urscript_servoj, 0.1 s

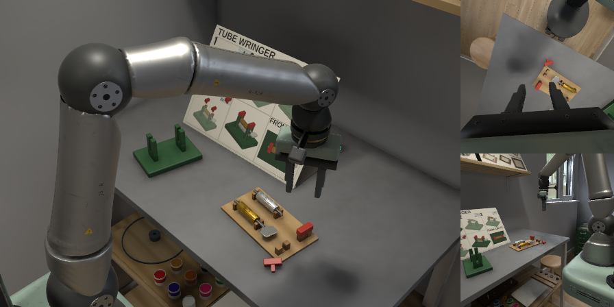R joints 1 8 -18 105 3 68 -50, 455 -129 1110, 0 0 -100, -50 86 0, 44. Torso joints 514. Camera -186 -593 1823, 54 56 -63, 72 -70 0
servoj([0.0145, 0.1382, -0.3167, 1.8292, 0.0468, 1.1832, -0.8724])
rq_move(153)
set_torso([0.514])

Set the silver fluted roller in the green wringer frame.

servoj([-0.0227, 0.1866, -0.2616, 1.8542, 0.0538, 1.1097, -0.9680])
